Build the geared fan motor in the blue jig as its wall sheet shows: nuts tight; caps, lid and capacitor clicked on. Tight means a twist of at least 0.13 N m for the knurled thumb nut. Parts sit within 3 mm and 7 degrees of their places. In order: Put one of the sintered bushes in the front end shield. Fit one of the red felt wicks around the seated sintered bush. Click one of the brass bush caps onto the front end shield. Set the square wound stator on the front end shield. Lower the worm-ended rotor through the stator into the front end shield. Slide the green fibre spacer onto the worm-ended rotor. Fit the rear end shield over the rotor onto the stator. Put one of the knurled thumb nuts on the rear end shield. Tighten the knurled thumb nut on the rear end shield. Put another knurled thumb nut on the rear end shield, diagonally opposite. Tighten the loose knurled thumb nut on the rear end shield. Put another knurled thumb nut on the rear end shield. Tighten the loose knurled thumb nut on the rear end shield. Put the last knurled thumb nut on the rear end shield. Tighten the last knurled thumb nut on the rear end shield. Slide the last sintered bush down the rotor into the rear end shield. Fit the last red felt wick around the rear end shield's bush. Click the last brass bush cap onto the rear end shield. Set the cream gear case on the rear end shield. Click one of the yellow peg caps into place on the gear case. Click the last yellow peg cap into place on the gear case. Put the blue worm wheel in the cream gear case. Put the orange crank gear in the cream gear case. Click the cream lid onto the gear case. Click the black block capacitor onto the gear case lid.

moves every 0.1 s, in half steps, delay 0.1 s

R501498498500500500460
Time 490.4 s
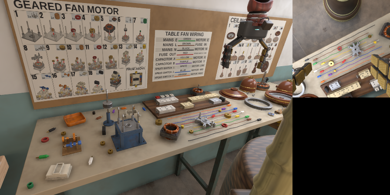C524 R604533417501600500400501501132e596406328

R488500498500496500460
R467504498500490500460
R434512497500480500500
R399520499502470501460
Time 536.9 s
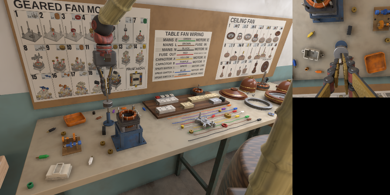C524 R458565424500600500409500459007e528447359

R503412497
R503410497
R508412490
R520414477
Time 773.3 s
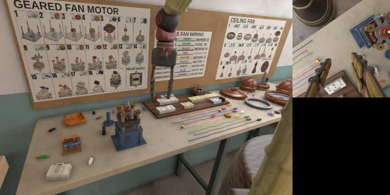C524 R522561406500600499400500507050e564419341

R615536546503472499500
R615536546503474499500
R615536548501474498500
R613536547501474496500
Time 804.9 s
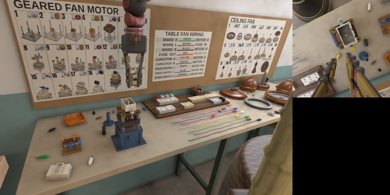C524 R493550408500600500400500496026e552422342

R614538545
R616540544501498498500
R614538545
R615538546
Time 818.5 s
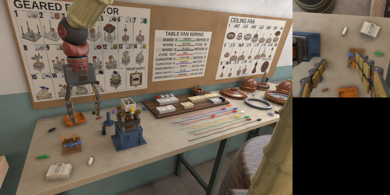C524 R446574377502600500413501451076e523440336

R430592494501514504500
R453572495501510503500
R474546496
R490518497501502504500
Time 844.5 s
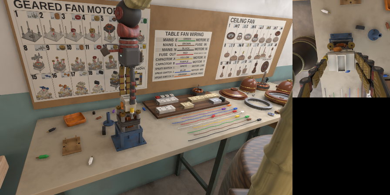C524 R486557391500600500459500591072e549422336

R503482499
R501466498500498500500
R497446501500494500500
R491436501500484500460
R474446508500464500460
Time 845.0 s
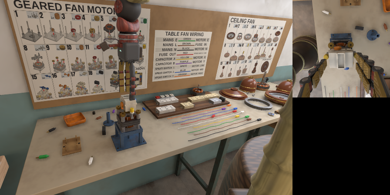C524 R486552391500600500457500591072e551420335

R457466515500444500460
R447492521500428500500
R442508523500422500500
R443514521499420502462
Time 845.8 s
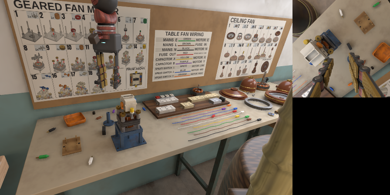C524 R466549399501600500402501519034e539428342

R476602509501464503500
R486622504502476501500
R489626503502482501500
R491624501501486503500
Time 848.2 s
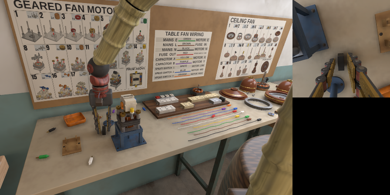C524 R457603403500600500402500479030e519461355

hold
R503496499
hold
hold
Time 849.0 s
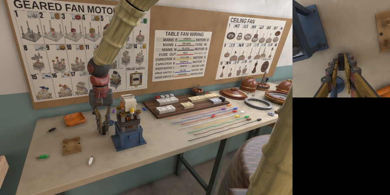C524 R457603403500600500402500479014e519461355

R503462497500502500500
R506428496500506500500
R510400495500512500500
R515378494500518500500
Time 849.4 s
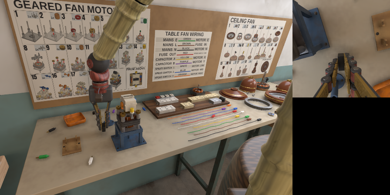C524 R457597402500600500402500481014e521457354

R522370490498524499500
R525368489498530499500
R529370488499536497500
R532374487499542497500
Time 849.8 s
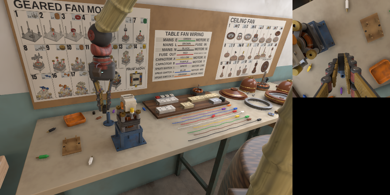C524 R461571401499600500400499497014e530440347

R537386485499548497500
R546416481498558499500
R556448478498568499500
R561474476499576497500
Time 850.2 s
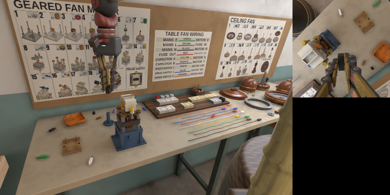C524 R468549398499600500405499531014e541427340

R561488474499578497500
R559500475499576497500
R554504477501570498500
R542508482501554498500
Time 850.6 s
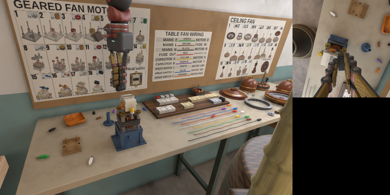C524 R480546393500600500436500576014e549421335

R527508488500534500500
R513506494
R503498497500504500500
hold
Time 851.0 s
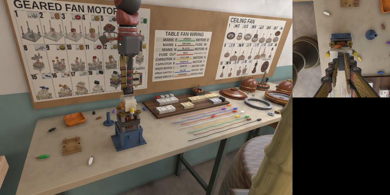C524 R486548391500600500459500591014e552419334

hold
hold
hold
R505500497506500508500
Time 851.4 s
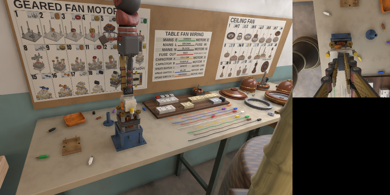C524 R486548391501600500459500591014e552419334

R505504497512498516500
R506504494513498519500
R506502496512500516500
R503504497508500509500
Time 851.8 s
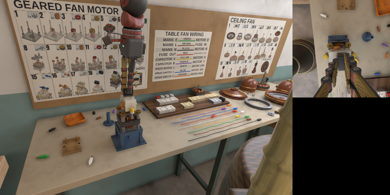C524 R486549391492599506459491591014e556417331

R503506499503500503500
R503504499
R508500496
R510500495
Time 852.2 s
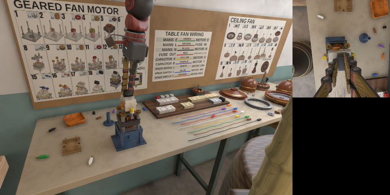C524 R486550391488599509459487590014e558417329

R513500494
R510500495492500498500
R507498498487500494500
R504500501487500487500
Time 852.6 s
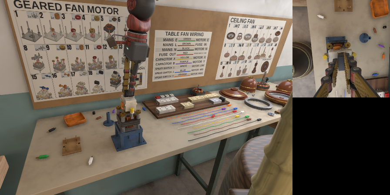C524 R487551390487599508459487590014e558416329

R502500501488500484500
R501502498493498483500
R501502498496498486500
R501502498
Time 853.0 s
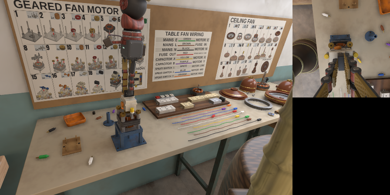C524 R487551391496600500459498591014e553419334

R501502498
R501506496501500498500
R501510496
R503514497
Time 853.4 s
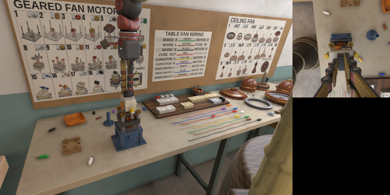C524 R486552391500600500459500591014e551420335

R503518497
R503520497
R503520497
hold
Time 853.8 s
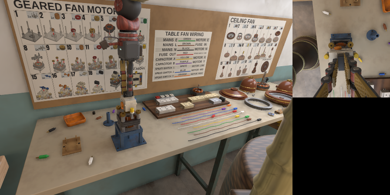C524 R486552391500600500458500591014e550421335

hold
R503506497
R503494497
R505492497
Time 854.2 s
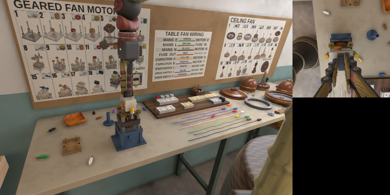C524 R486552391500600500458500591014e550421336

hold
hold
R503494497
R503496497500500500510
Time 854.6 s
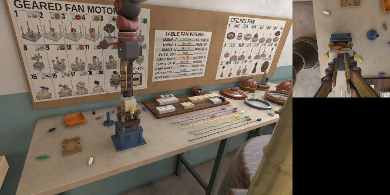C524 R486552391500600500458500591014e551420335

R503498497
hold
hold
hold
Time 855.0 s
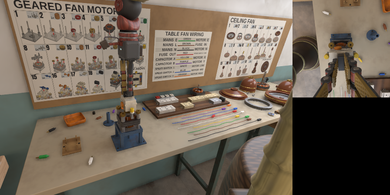C524 R486552391500600500458500591016e551420335

hold
hold
hold
R503482499
R503466497
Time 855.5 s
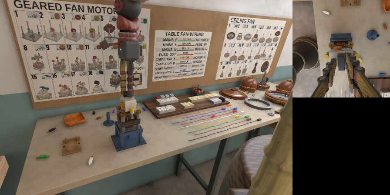C524 R486552391500600500458500591024e551420335

R504442493
R506426487500500500536
R512418477
R518422464
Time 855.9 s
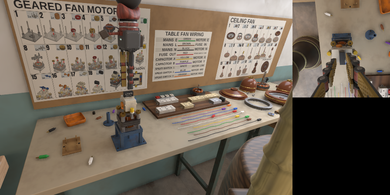C524 R487542390500600500459500591024e555416331

R522430452
R524440447
R521458454
R517474468
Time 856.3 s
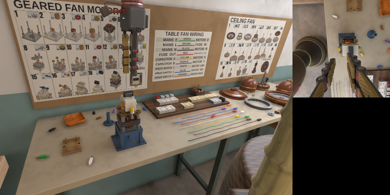C524 R490528381500600500459500591032e564410322

R507488484
hold
hold
hold
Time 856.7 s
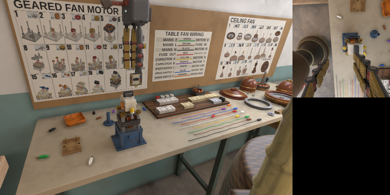C524 R492525377500600500459500591060e567408319

hold
hold
R505496497
R505496497
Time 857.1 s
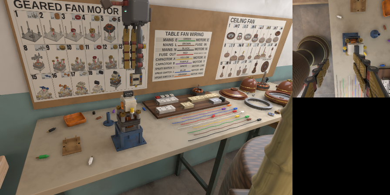C524 R492525377500600500459500591060e567408319

R503496497
hold
hold
hold
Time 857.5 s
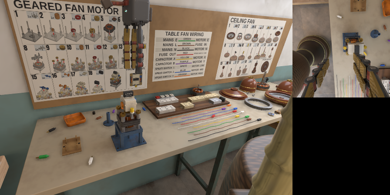C524 R493525377500600500459500591060e567408319

hold
hold
R503496497
hold
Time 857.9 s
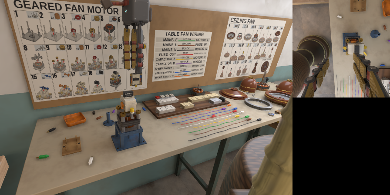C524 R492525377500600500459500591060e567408319

hold
hold
hold
hold
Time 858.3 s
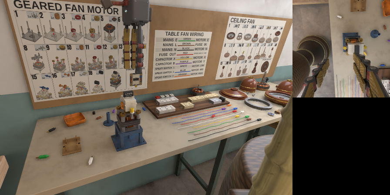C524 R493524377500600500459500591060e567408319

done
